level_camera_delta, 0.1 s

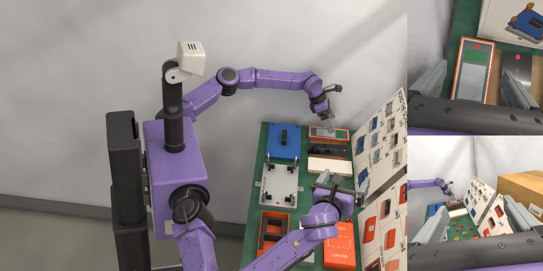R 368 903 1042, 50 7 87, 86 -15 -48, 94. L 528 1255 1804, 50 86 -9, -18 0 -98, 94. Base. Camera 1325, 0 59 81, 100 0 0

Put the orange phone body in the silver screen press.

R500500500 L500508499500499500500 B500500500
